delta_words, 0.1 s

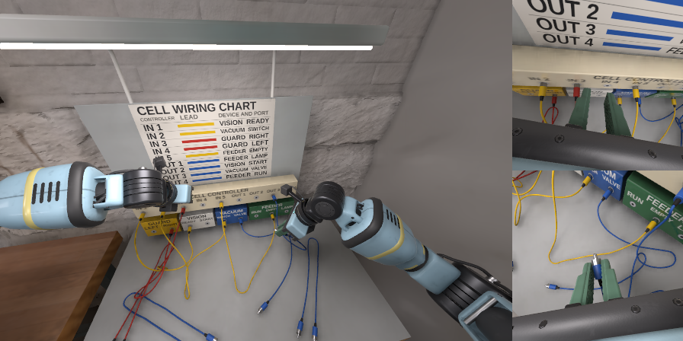R 80 469 345, -44 87 23, 47 0 88, 13. L -233 387 409, 0 75 67, 100 -1 1, 21. Base. Head 0 34. Camera 642, 0 56 83, 100 0 0

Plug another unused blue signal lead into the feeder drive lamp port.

R right 39 up 12 away 28 cw 15 close 13 L right 0 B500500500
